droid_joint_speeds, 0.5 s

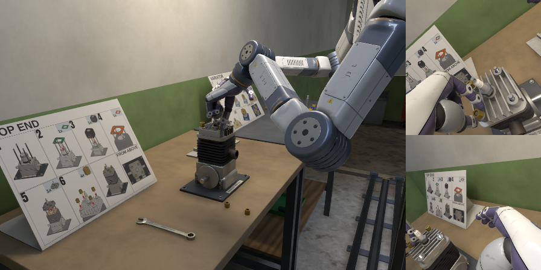R joints 8 52 -23 112 85 -37 29, 490 -161 251, -8 82 -57, 100 9 0, 96, tips 15 -20 119, 21 114 120, 4 115 121, -13 115 118, -28 112 97. L joints 27 22 -47 120 11 -93 44, 478 58 213, 0 0 -100, -99 16 0, 0, tips 3 -38 125, 26 -56 126, 7 -45 71, -10 -41 62, -22 -41 56. Torso joints 901. Base. Camera 269 975 469, 26 -92 -29, -96 -28 0

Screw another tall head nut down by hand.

[0.00, 0.00, 0.00, 0.00, 0.00, 0.00, 0.00, 0.00, 0.000, 0.000, 0.000, 0.000, 0.000, 0.000, 0.000, 0.000, 0.000, 0.000, 0.000, 0.000, 0.000, 0.000, 0.000, 0.00, 0.00, 0.00, 0.00, 0.00, 0.00, 0.00, 0.93, 0.028, 0.011, -0.002, -0.025, -0.009, -0.003, 0.000, 0.000, 0.000, 0.000, 0.000, 0.000, 0.000, 0.000, 0.000, 0.000, 0.000, 0.000, 0.000]
